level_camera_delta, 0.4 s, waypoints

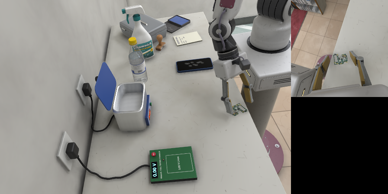R 242 638 566, 21 91 -36, -87 0 -49, 79. Camera 679, -11 70 71, 99 15 0

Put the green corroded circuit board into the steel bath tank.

R499525503500502500500
